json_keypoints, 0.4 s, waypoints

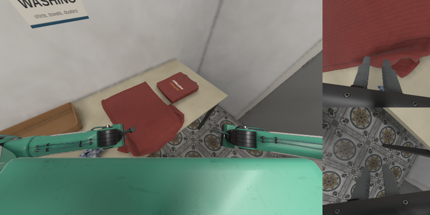R 362 -341 966, 43 -1 -90, 89 -18 42, 22. L 366 223 963, 43 1 -90, -89 -17 -42, 22. Base. Head 0 55. Camera 125 1 1586, 57 0 -82, 0 -100 0
{"right": {"points": [310.9, -340.0, 1074.7, 343.7, -337.1, 957.5, 380.8, -344.6, 975.1]}, "left": {"points": [315.1, 222.2, 1071.3, 347.9, 219.7, 954.0, 385.1, 226.6, 971.7]}, "base": [0.0, 0.0, 0.000], "head": [0.001, 0.958]}

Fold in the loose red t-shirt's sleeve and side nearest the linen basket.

{"left": {"points": [315.0, 221.9, 1071.2, 347.9, 219.7, 954.0, 385.1, 226.5, 971.7]}, "base": [-3.1, 41.4, -0.138]}
